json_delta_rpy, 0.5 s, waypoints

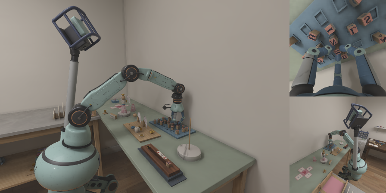R 580 -117 40, -1 0 -100, 85 53 -1, 15, tips 0 -17 146, 12 7 146, -14 9 146. Base. Camera -83 -887 458, 46 86 -22, 88 -47 -2

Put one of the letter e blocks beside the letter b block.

{"arm": {"position": {"x": -19.7, "y": -17.7, "z": 49.9}, "rotation": {"roll": -2.2, "pitch": -9.8, "yaw": -1.3}, "grip": 0.00, "thumb": {"thumb_x": 0.0, "thumb_y": 3.2, "thumb_z": -1.2}, "index": {"index_x": -2.2, "index_y": -2.0, "index_z": -1.3}, "middle": {"middle_x": 2.4, "middle_y": -3.9, "middle_z": -1.3}}, "base": {"forward": -0.1, "left": -0.1, "turn_left": 0.0}}
